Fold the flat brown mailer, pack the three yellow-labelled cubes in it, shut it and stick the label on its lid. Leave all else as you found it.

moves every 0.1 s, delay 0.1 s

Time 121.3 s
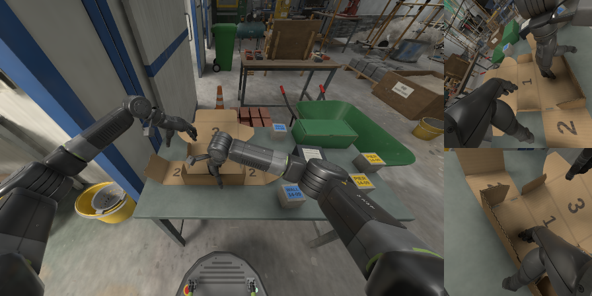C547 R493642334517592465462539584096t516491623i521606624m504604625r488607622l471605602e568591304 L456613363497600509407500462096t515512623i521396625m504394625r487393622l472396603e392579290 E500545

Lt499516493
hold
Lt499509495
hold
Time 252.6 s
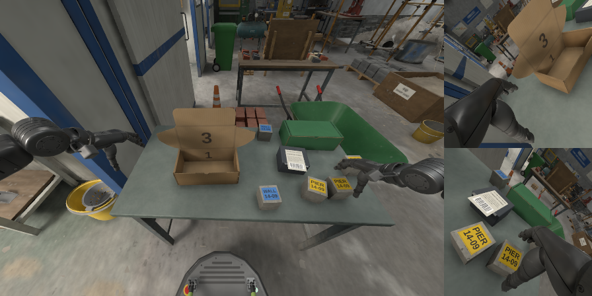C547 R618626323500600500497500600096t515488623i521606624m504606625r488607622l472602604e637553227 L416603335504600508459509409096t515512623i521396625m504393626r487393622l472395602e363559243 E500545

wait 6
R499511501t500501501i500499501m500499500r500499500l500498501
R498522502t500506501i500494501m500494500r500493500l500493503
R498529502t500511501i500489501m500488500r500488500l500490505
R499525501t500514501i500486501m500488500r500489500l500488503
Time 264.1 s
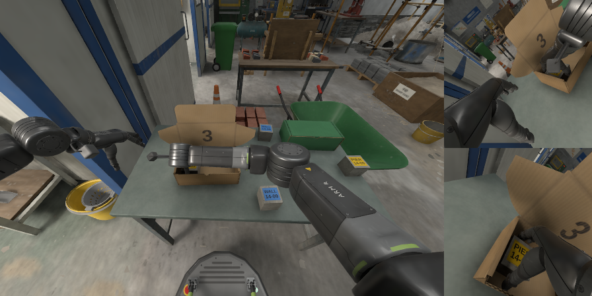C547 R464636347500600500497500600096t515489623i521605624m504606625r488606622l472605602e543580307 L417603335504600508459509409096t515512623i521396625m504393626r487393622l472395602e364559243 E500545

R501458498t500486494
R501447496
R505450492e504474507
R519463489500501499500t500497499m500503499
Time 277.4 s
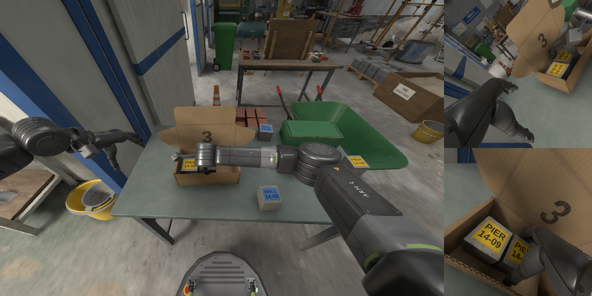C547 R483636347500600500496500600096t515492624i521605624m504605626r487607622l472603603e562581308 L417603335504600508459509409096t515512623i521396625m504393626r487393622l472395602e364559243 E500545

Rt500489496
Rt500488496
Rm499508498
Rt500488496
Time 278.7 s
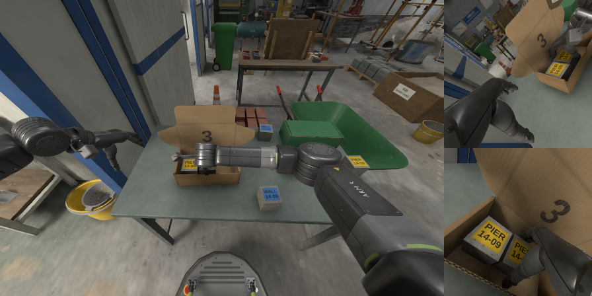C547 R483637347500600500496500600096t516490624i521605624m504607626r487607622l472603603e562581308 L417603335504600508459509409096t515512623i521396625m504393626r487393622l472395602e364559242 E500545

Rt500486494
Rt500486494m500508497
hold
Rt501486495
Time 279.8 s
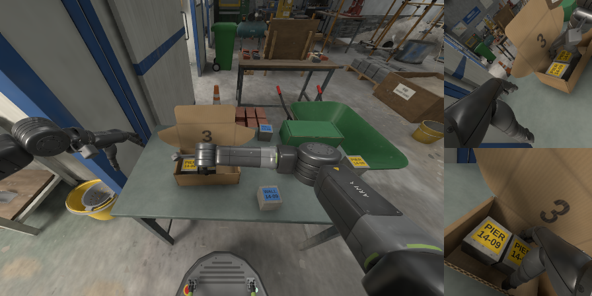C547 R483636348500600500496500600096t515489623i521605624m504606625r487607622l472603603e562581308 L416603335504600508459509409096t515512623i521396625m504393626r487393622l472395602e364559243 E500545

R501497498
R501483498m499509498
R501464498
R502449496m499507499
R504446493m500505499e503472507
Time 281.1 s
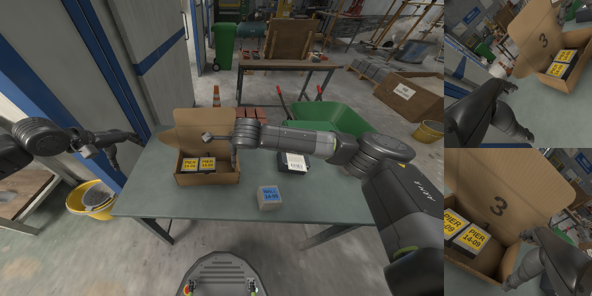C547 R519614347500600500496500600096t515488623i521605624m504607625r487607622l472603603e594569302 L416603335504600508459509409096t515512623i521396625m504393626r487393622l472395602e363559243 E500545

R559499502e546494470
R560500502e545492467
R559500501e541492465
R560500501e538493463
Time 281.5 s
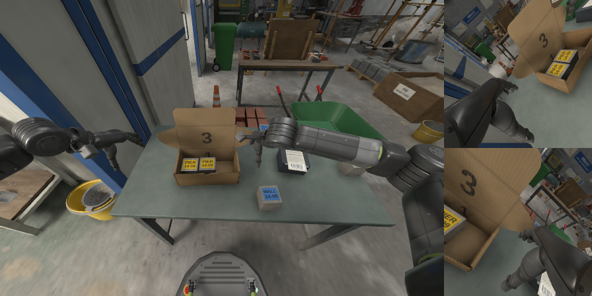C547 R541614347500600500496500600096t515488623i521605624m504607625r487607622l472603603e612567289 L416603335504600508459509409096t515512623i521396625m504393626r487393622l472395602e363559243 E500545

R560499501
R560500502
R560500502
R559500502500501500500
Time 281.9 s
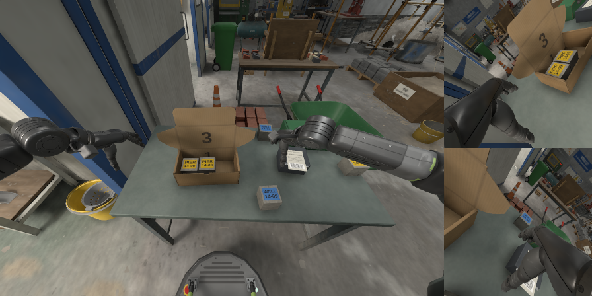C547 R562614348500600500496500600096t515488623i521605624m504607625r487607622l472603603e625564274 L416603335504600508459509409096t515512623i521396625m504393626r487393622l472395602e363559243 E500545

R559500502
R559499502
R559500502
R559500502
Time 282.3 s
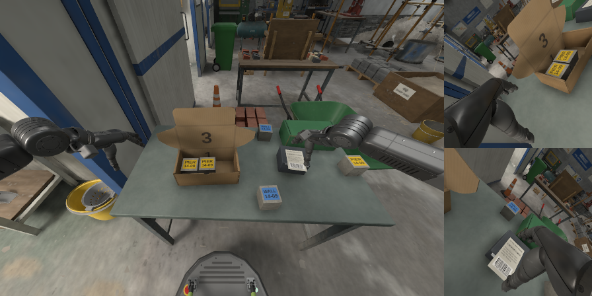C547 R584614349500600500497500600096t515488623i521605624m504607625r487607622l472603603e632561261 L416603335504600508459509409096t515512623i521396625m504393626r487393622l472395602e363559243 E500545

R560500502
R559499502
R558499502
R558500502e504493487
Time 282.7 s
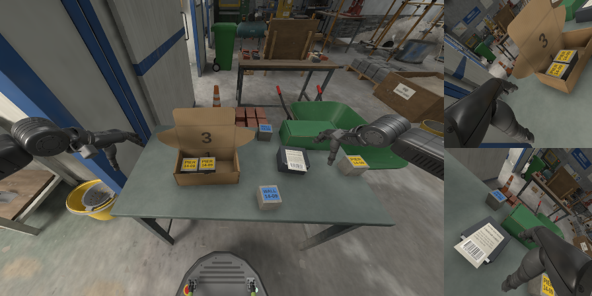C547 R608614350500600500497500600096t515488623i521605624m504607625r487607622l472603603e634560252 L416603335504600508459509409096t515512623i521396625m504393626r487393622l472395602e363559243 E500545

R558500502
R559499502
R559500502
R558500502
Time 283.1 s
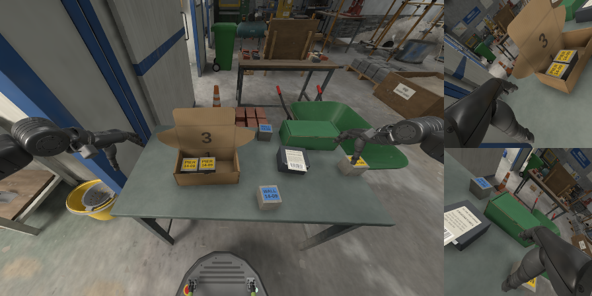C547 R634614351499600500497500600096t515488623i521605624m504606625r487607622l472603603e635558250 L416603335504600508459509409096t515512623i521396625m504393626r487393622l472395602e363559243 E500545

R554503502
R548508502
R533521501
R517533501
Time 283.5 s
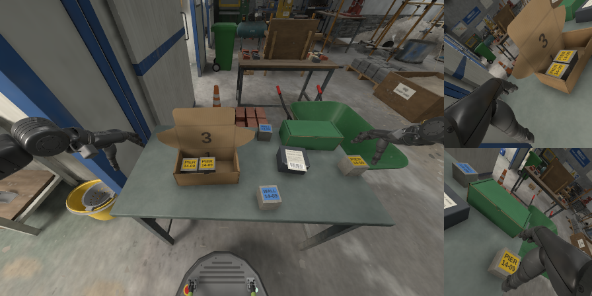C547 R650618352499600500497500600096t515488623i521605624m504607625r487607622l472603603e634560254 L416603335504600508459509409096t515512623i521396625m504393626r487393622l472395602e363559243 E500545

R505529500
R501514500
hold
hold
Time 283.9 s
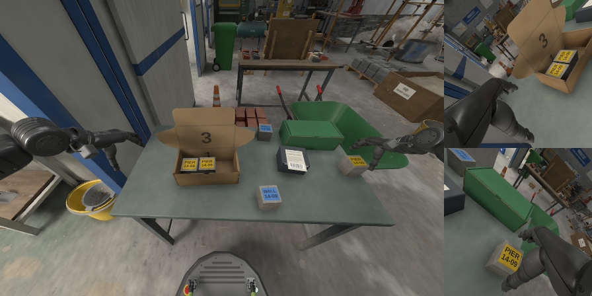C547 R651626352500600500497500600096t515488623i521605624m504606625r487607622l472603603e633563255 L416603335504600508459509409096t515512623i521396625m504393626r487393622l472395602e363559243 E500545

hold
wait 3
R499498500
hold
hold
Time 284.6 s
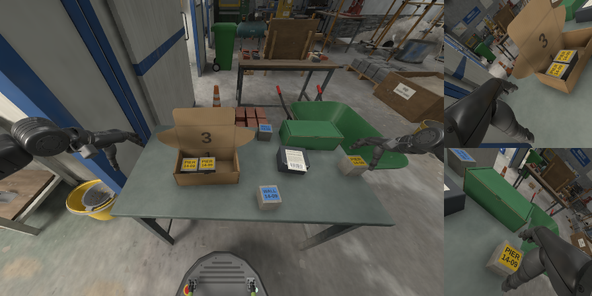C547 R651626352500600500497500600096t515488623i521605624m504606625r487607622l472603603e633563255 L416603335504600508459509409096t515512623i521396625m504393626r487393622l472395602e363559243 E500545

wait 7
R500501500t500503501m500499500r500499500l500499501
R499511500t500511501i500494501m500494500r500494500l500495503
R499522500t500516501i500489501m500488500r500488500l500491504
R498527500t500513500i500488500m500488500r500489500l500492504
R500524499t500511500i500489500m500488500r500489500l500493503
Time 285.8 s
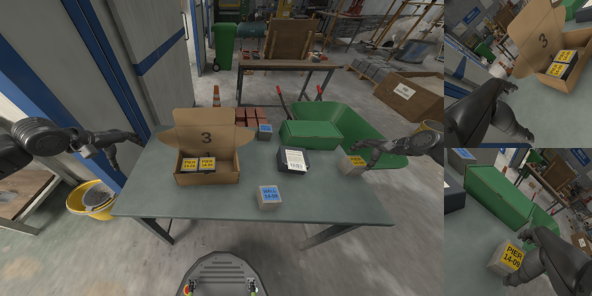C547 R651631352500600500497500600080t515501624i521596626m504597625r487598622l472596607e632565256 L416603335504600508459509409096t515512623i521396625m504393626r487393622l472395602e363559243 E500545

R500514499t500512500i500488500m500488500r500488500l500491502
Rt500507500i500488500m500488500r500488500l500490501
R499500500t500507500i500498500m500499500r501500500l500497500
Rt501522498i499493500m500498499r500499500
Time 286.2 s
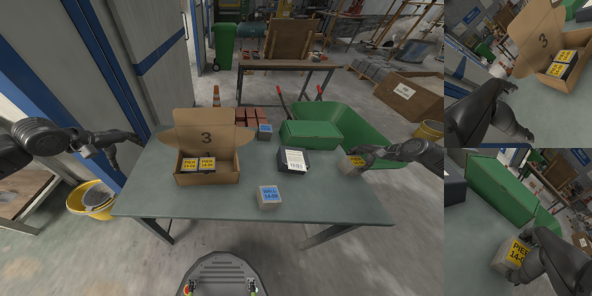C547 R651636352500600500497500600067t515505624i521587625m504587626r487586622l472584609e632567257 L416603335504600508459509409096t515512623i521396625m504393626r487393622l472395602e363559243 E500545

Rt502535495i499487500m500496499r500498500l501503500
Rt502537493i500484499m500493499l500499500
Rt502536493i500481499m500490499l500497501
hold
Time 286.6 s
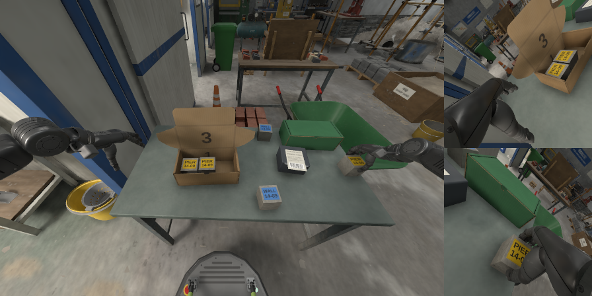C547 R651636352500600500497500600065t516509624i521588625m504589625r487588622l472586609e632567257 L416603335504600508459509409096t515512623i521396625m504393626r487393622l472395602e363559243 E500545

hold
Rl501500500
hold
hold
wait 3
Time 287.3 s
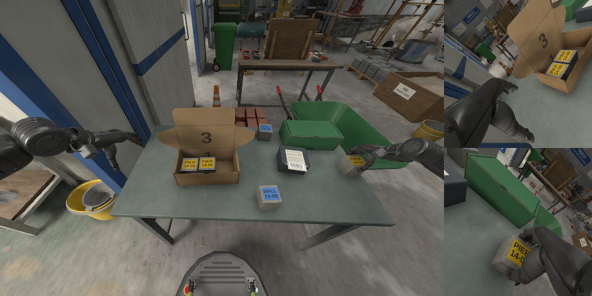C547 R651636352500600500497500600065t515509624i521589625m504589625r487589622l472586609e632567257 L416603335504600508459509409096t515512623i521396625m504393626r487393622l472395602e363559243 E500545

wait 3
Rt500535493i500480499l502499500
R499494499e501494498
R496478499
R492460499
R485446501
R477443499
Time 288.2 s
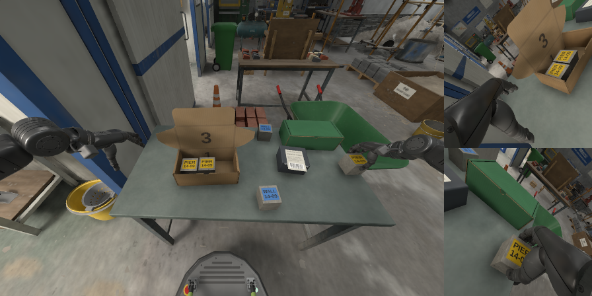C547 R649628352500600499497501600065t515509624i521589625m504589625r487589622l472586609e633562253 L416603335504600508459509409096t515512623i521396625m504393626r487393622l472395602e362559242 E500545

R469449499
R461459499
R453475499
R446486498500499500500
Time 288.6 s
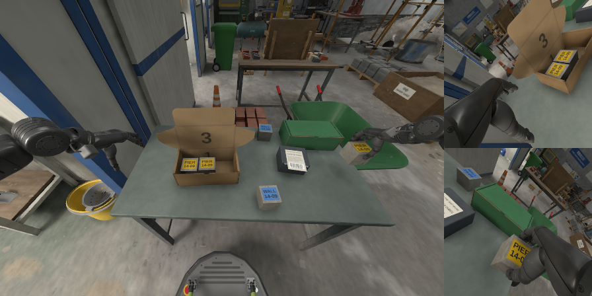C547 R636611352500600500497500600065t515509624i521589625m504589625r487589622l472586609e635558250 L416603335504600508459509409096t515512623i521396625m504393626r487393622l472395602e362559243 E500545

R441493498
R440494498
R438496498e498499509
R440496498e496499515
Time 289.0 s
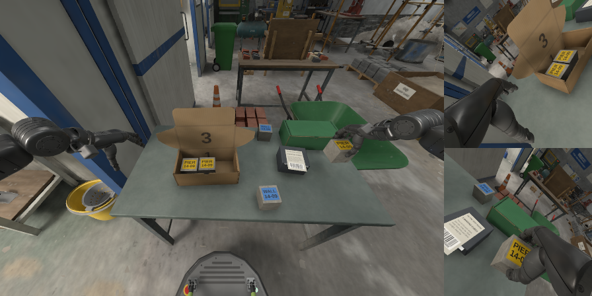C547 R614610351500600500496500600065t515509624i521589625m504589625r487589622l472586609e634558251 L416603335504600508459509409096t515512623i521396625m504393626r487393622l472395602e362559243 E500545

R439496498
R440496498
R439496498
R439496498
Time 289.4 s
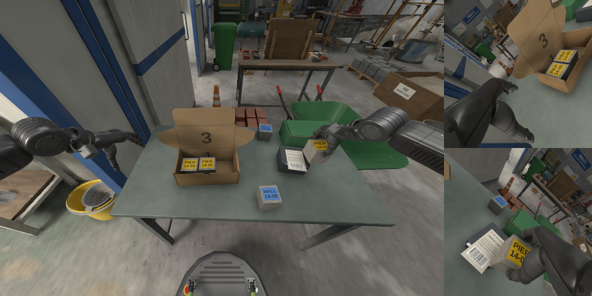C547 R591609350500600500496500600065t515509624i521589625m504589625r487589622l472586609e632559259 L416603335504600508459509409096t515512623i521396625m504393626r487393622l472395602e363559243 E500545

R441496498
R441496498e483502535
R441496498
R440496498
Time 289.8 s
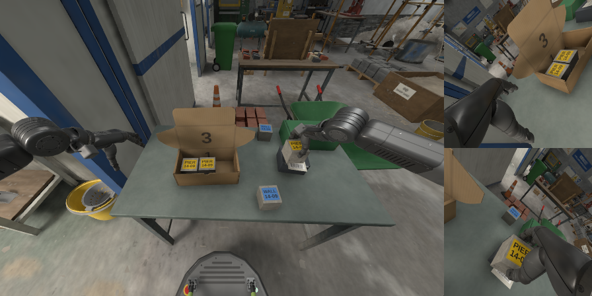C547 R567609350500600500496500600065t515509624i521589625m504589625r487589622l472586609e626561273 L416603335504600508459509409096t515512623i521396625m504393626r487393622l472395602e363559242 E500545

R440496498
R440496497
R441496497e464503539
R442496497e459503538
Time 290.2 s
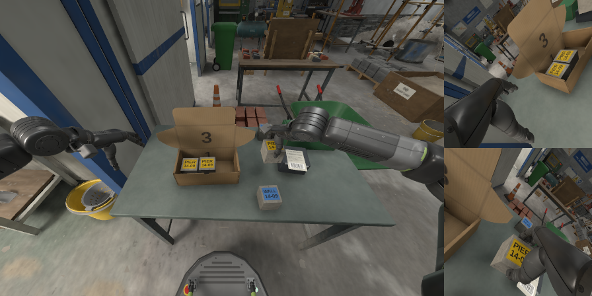C547 R541608349500600500496500600065t515509624i521589625m504589625r487589622l472586609e613563288 L416603335504600508459509409096t515512623i521396625m504393626r487393622l472395602e363558242 E500545

R442496498e457501536
R441496498e454502534
R441496498e451502531
R444498497e452502526
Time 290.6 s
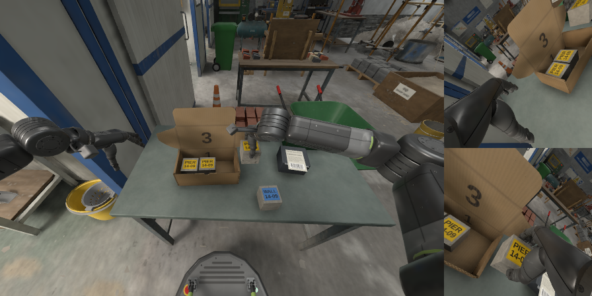C547 R521608348500600500496500600065t515509624i521589625m504589625r487589622l472586609e596564302 L416603335504600508459509409096t515512623i521396625m504393626r487393622l472395602e363559242 E500545

R452504498e456504520
R465515499e466507513
R482527499
R495535499
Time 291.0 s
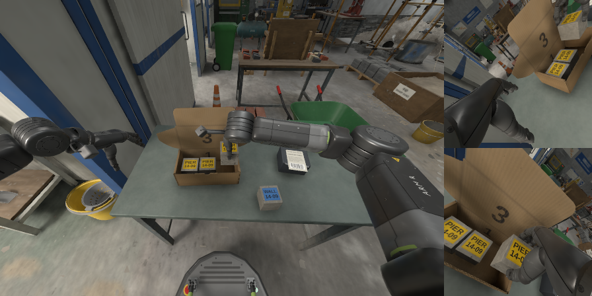C547 R503613348501600500496500600065t515509624i521589625m504589625r487589622l472586609e582568307 L416603335504600508459509409096t515512623i521396625m504393626r487393622l472395602e364558242 E500545

R499537499l501500500
R498533499
R497527499
R499522499e496510498
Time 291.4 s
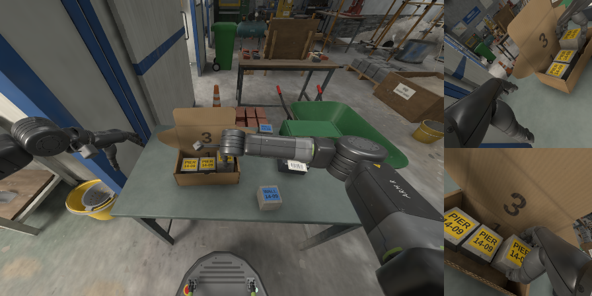C547 R502629348500600500496500600065t515509624i521589625m504589625r487589622l472587609e581576306 L416603335504600508459509409096t515512623i521396625m504393626r487393622l472395602e363558242 E500545

R500519499e497508498
R501515499e498507498
Re498505499
R501500499
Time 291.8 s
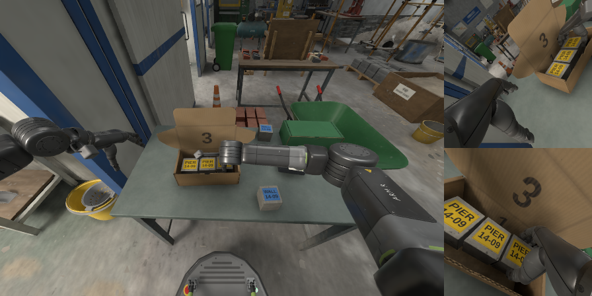C547 R501636348500600500496500600065t515509624i521588625m504589625r487589622l472587609e580579305 L416604335504600508459509409096t515512623i521396625m504393626r487393622l472395602e363559242 E500545

R501499499
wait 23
Rt502535493m501489499l500499500
hold
hold
hold
hold
hold
hold
hold
R501497499
hold
hold
hold
R501497499
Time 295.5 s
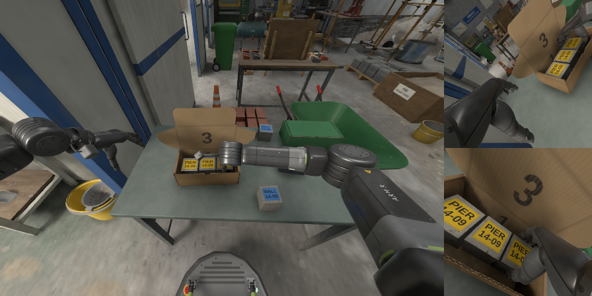C547 R502636348500600500496500600065t515509624i521589625m505589625r487589622l472587609e580579305 L416604335504600508459509409096t515512623i521396625m504393626r487393622l472395602e363559242 E500545

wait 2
Rt502535493m500489499l502499500
R501499499t502529495i499484499m500492499r500497500 L502496500t500492502i500502501m500502500r500502500l500502501
R501500499t500511499i500494500m500497500r500499500l501500500 L508482508501501499500t500486502i500507501m500508500r500508500l500506503
Rt500499500i500501500m500501500r500501500l499501500 L515465517503502499500t500484501i500511500m500512499r500512500l500508504
R501501500t500499500i500501500m500501500r500501500l499502500 L521454524504503498500t500488500i500511500m500511500r500511500
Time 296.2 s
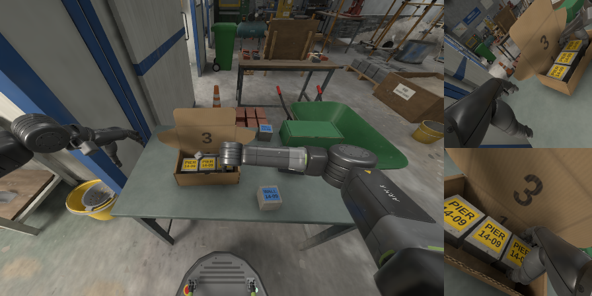C547 R502636348500600500496500600068t515507624i521590625m505590625r487590622l472587609e580579305 L420595339505599510457511410077t515497625i521407626m504404625r487404622l472402606e364560247 E500545

Rt500499500i500502500m500502500r500502500l501499501 L522452525504503498500t500491500i500509500m500512500r500511500l501504502
R501500499t500499500i500502500m500502500r500503500l501502500 L525455525504503498500i500509500m500512500r500511500l501507503
Rt500496500i500504500m500505500r500505500l500505499 L528459524503503499500t500490500i500503500m500502500r500506500l501508503
Rt500494500i500502500m500502500r500503500 L535466524502502500500t500499500i500499500m500501500r500501500l500502501
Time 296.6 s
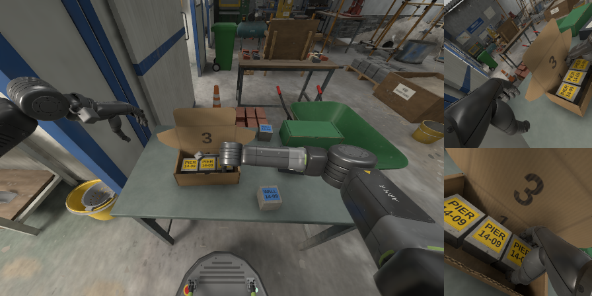C547 R502636348500600500496500600073t515505624i521593625m505593625r487593622l472590609e580579305 L428580348508599514455516412059t515489625i521415626m504414625r487414622l473409609e369562262 E500545

R501497499t500496500i499500500m500499500r500499500l500503499 L541472524502501500500t500501500i500502500m500503500r500502500l500501500
R501482499t500499500i500497500r500497500 L546478525t501493499i500506499l500504500e527496546
R501464499t500501500m499497500 L548482524t500501500i500500499m500501500r500501500l500502500e530493544
R500452497t500502500 L551484521i500500499m500501500r500501500l500503500
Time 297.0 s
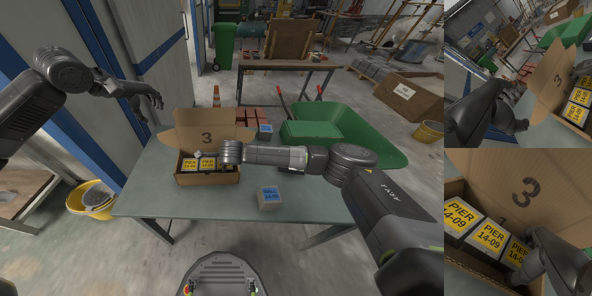C547 R502630348500600500496500600075t515501624i521591625m504592625r487592622l472593608e580576306 L444571358508599515454517413053t515484624i521418625m504417625r487416622l473413609e379561280 E500545

R499450493501500500500 L553488518i500499500
R497462492505499501500 L555495513
R495475493511497501500 L554500508
R493488495515496502500e502497500 L538501502
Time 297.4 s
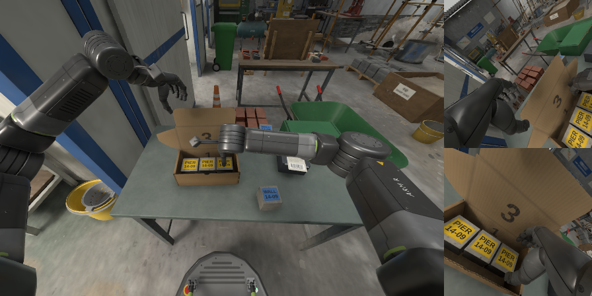C547 R500615346499600509494490599073t515503624i521591625m504591625r487592622l472593608e581571307 L468569365508599515454517413057t515489625i521417625m504417625r487416622l473415609e393560294 E500545

R491492497517495502500 L517500500
R490495498517495502500
R489497498517495502500
R490499498518495503500
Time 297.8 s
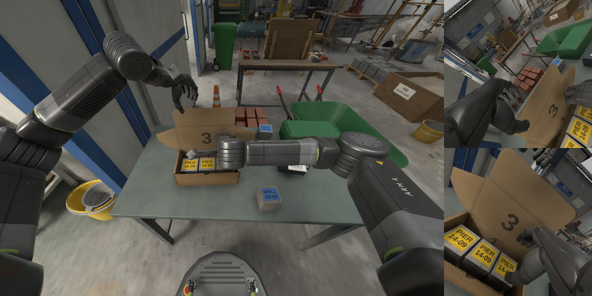C547 R496613347495596529489470595073t515503624i521591625m504591625r487592622l472593608e581572307 L469569365508598515454517413057t515489625i521417625m504417625r487417622l473415609e396560296 E500545

R490500498519495503500
R491500498519495503500e498510498
R490500498519494503500e497509499
R490500499518494503500
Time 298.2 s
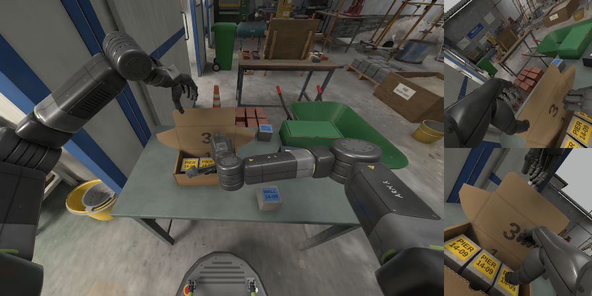C547 R491612347488583554483444581073t515503624i521591625m504591625r487592622l472593608e580575306 L469569365508598515454517413057t515489625i521417625m504417625r487417622l473415609e396560296 E500545

R491500499517495503500
R494499499512497502500
R498500499506499501500
hold
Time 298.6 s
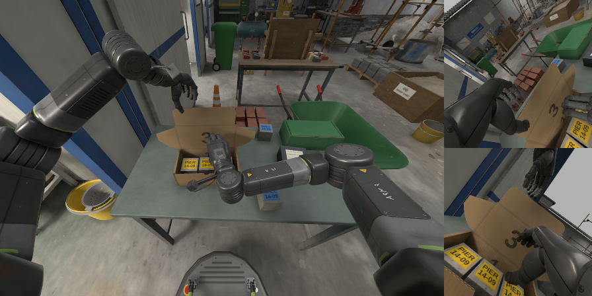C547 R489612347484574565482433572073t515503624i521591625m504591625r487592622l472593608e579579305 L469569365508598515454517413057t515489625i521417625m504417625r487417622l473415609e396560296 E500545

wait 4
R502499498 L502498498
hold
R502499498 L502498498
hold
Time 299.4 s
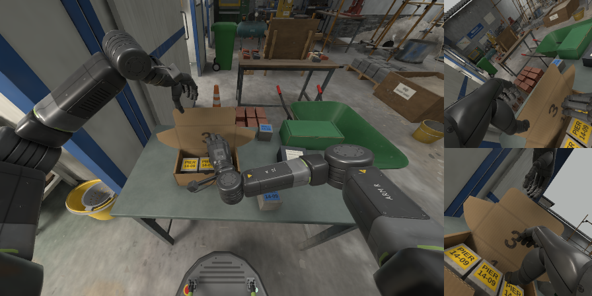C547 R489612347484574565482433572073t515503624i521591625m504591625r487592622l472593608e580579305 L470569365508598515454517413057t515489625i521417625m504417625r487417622l473415609e396559296 E500545

hold
L501499499
R500499503501500500500t500506500i500495500m500495500r500496500l501495501 L503503499
R499500511502499500500 L506512498
R497501519503499501500t500505500i500495500m500495500r500496500l500495501e497497501 L508521497e500508499
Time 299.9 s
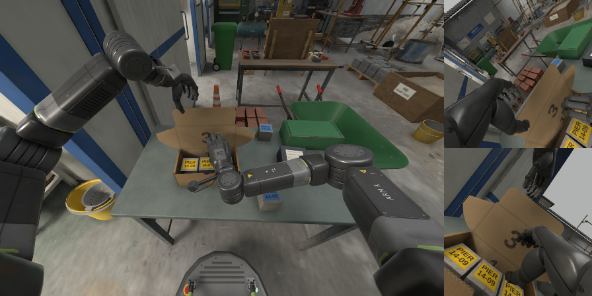C547 R489612349484574566482432571065t515507624i521587625m504587625r487589622l473589609e580579305 L471571365508598516454518413057t515489625i521417625m504417625r487417622l473415609e396560296 E500545

R496502522504499501500i500498500m500499500r500495500l500497500e496497502 L509525497500499500500
R497501518t500512500i500494500m500497500 L508520493
R498500509t500502500i500499500m500499500l500499500 L506513484
R500498502501500501500t500509500i500494500m500496500 L503504476
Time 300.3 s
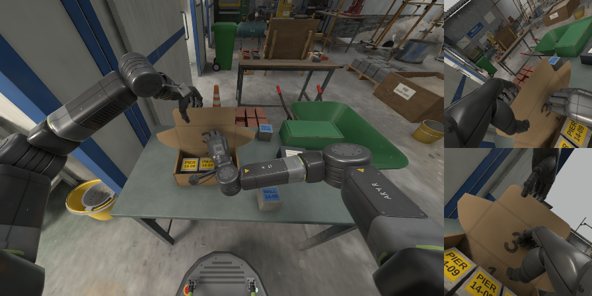C547 R487613356483571568482430569054t515514624i521582625m504583625r487583622l473586609e578579305 L473579361508598516455518413058t515489625i521416625m504417625r487417622l473415609e395564295 E500545

Rt500496500i500501500m500499500 L502502472
Rm500501500r500502500 L502503473499500500500i500502501
L502506474i501504501
Rm500503500r500503500 L503510476497501501500i501507501
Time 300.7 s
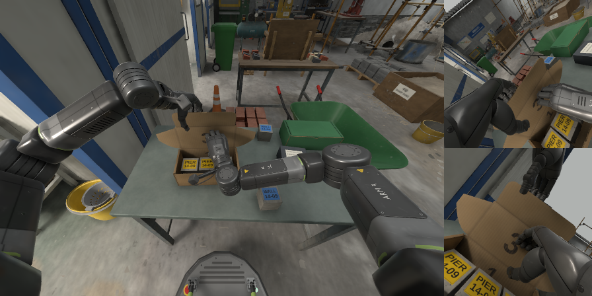C547 R487613356482570569482429568055t515512624i521583625m504580625r487581622l473585609e578579306 L474580353508598516455518412060t515489625i520411625m504417625r487417622l473415609e392565293 E500545

Rm500504501r500504500 L503515477495501503500i502509500
Rm500505501r500505500 L503519480493501504500i502510500
L503523483491501504500i502510500
R503499496498499499500m500505501r500505500 L503522487492501504500
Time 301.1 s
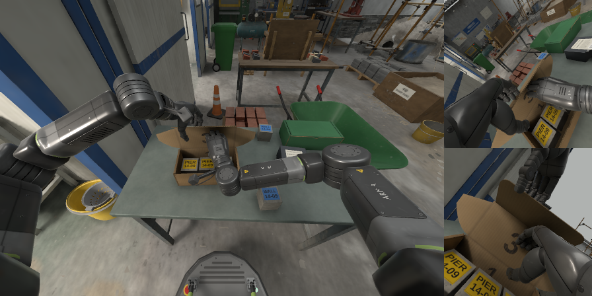C547 R487613356482570569482429568056t515511624i521583625m504581625r488582621l473585609e578579306 L474586345505599509455511412059t515489625i521414625m504417625r487417622l473415609e391567292 E500545

R508499482497498499500m500506501 L502519492493501504500i501509500
R514499468496496499500e519498494 L502516495494500503500i500509499
R519498457496495499500r500501500e525497492 L500516498494500503500
R524495459495492498500r500498500e533490489 L499517499495500504500i499501500e502501502
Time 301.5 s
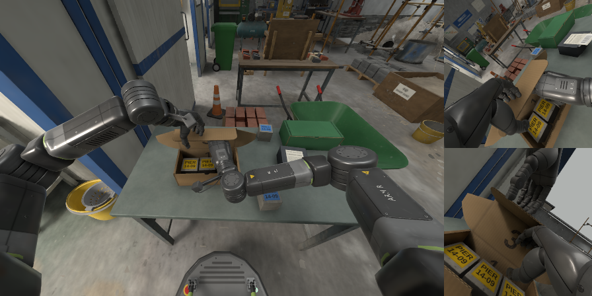C547 R492614345480573565478432570059t515511624i521583625m504586626r488586621l473585609e584579304 L475590343503600503454505411054t515489625i523424624m504417625r487417622l473415609e392568293 E500545

R531494473492490497500m500500499e545479485 L498518500495500504500i499498501
R538493488490488495500m500500499r500498500e555467479 L498518501i498496502
R543492497488486495500r500499500e559459472 L498519502495499503500i498495502m500500501
R546490502488486495500e557456466 L498521502i498494501
